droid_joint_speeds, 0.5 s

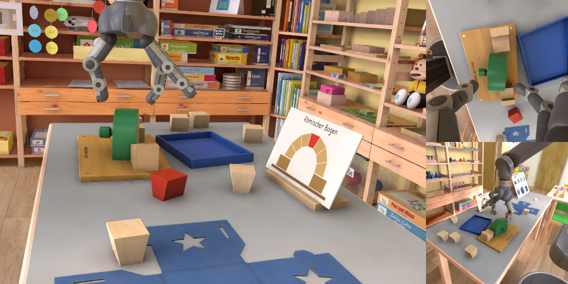R joints 0 7 16 120 -19 61 7, 467 114 878, 0 0 -100, 100 -10 0, 74, tips 0 -50 176, 30 125 157, 0 47 178, -30 125 157. Torso joints 598. Base. Camera 455 -793 1041, 20 94 -28, 98 -19 7

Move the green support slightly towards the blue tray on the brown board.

[-0.02, 0.13, -0.01, 0.09, 0.03, -0.27, 0.12, 0.64, 0.000, 0.013, 0.000, 0.000, 0.000, 0.000, 0.000, -0.014, 0.000, 0.000, 0.000, 0.000, 0.000, 0.000, 0.000, 0.000]
